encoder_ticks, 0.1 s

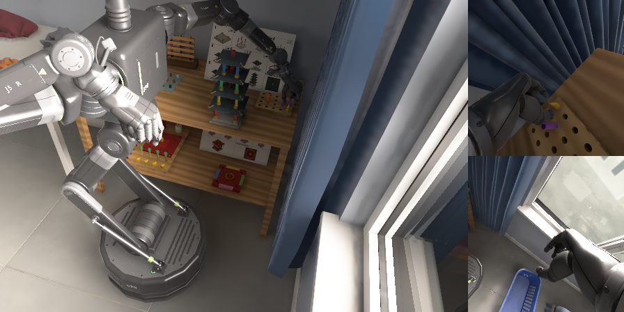R joints 70 120 -22 140 120 -79 29, 206 -335 1231, 0 0 -100, 100 8 0, 23, tips 15 20 125, 15 73 125, 7 44 74, -10 40 66, -22 39 59. L joints 83 64 -122 64 -41 23 132, 508 507 832, 0 0 -100, -96 28 0, 17, tips 15 -24 125, 15 -69 126, 6 -43 74, -10 -41 66, -22 -39 59. Torso joints 350. Base. Camera 503 -854 1757, -12 70 -70, 97 24 8
2848,3413,1803,3641,3409,1154,2381,23,15,20,125,15,73,125,7,44,74,-10,40,66,-22,39,59,2990,2782,665,2778,1584,2305,3550,17,15,-24,125,15,-69,126,6,-43,74,-10,-41,66,-22,-39,59,350,0,0,2048

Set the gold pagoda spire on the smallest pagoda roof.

2848,3413,1802,3641,3409,1154,2381,23,15,20,125,15,74,125,7,44,74,-10,40,66,-21,39,59,2926,2763,708,2744,1622,2293,3500,17,15,-24,125,15,-69,126,6,-43,74,-10,-41,66,-22,-39,59,350,0,0,2048
